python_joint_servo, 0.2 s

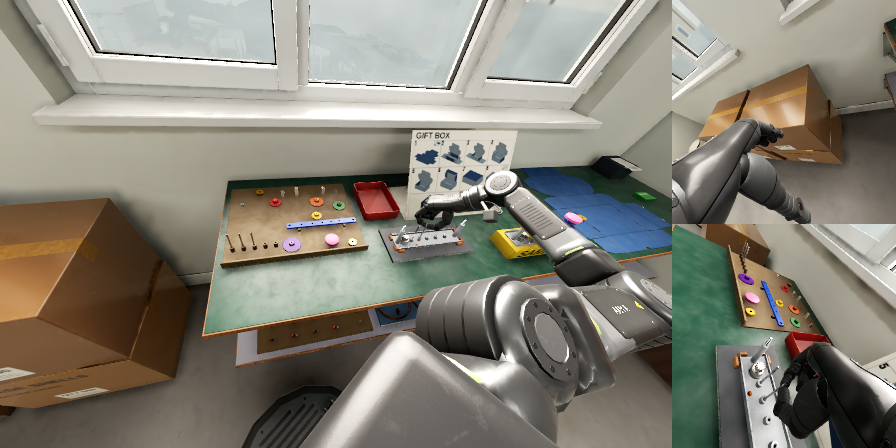R joints 122 129 -109 90 113 -69 -60, 215 -622 73, 6 9 -99, 95 30 9, 0, tips 18 39 106, 19 52 108, 7 45 63, -10 43 56, -22 42 51. L joints 111 66 -83 128 72 -84 63, 450 242 248, 0 0 -100, -100 0 0, 96, tips 15 12 123, 21 -106 124, 4 -106 125, -13 -107 122, -28 -104 102. Torso joints 195. Base. Head -46 41. Camera 121 -61 558, 42 -54 -73, -71 -70 10
right.servo_j([2.123, 2.254, -1.904, 1.575, 1.975, -1.206, -1.055])
right.gripper.move(0.000)
right.move_thumb(0.018, 0.039, 0.106)
right.move_index(0.019, 0.052, 0.108)
right.move_middle(0.007, 0.045, 0.063)
right.move_ring(-0.010, 0.043, 0.056)
right.move_little(-0.022, 0.042, 0.051)
left.servo_j([1.931, 1.153, -1.457, 2.238, 1.261, -1.459, 1.092])
left.gripper.move(0.096)
left.move_thumb(0.015, 0.012, 0.123)
left.move_index(0.021, -0.106, 0.124)
left.move_middle(0.004, -0.106, 0.125)
left.move_ring(-0.013, -0.107, 0.122)
left.move_little(-0.028, -0.104, 0.102)
torso.move(0.195)
base.move(0.000, 0.000, 0.000)
head.move(-0.798, 0.721)

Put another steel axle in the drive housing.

right.servo_j([2.132, 2.256, -1.926, 1.566, 1.973, -1.195, -1.070])
right.move_thumb(0.020, 0.054, 0.096)
right.move_index(0.022, 0.038, 0.100)
right.move_middle(0.007, 0.044, 0.063)
right.move_ring(-0.010, 0.042, 0.056)
right.move_little(-0.021, 0.041, 0.051)
left.servo_j([1.932, 1.152, -1.457, 2.238, 1.261, -1.460, 1.093])
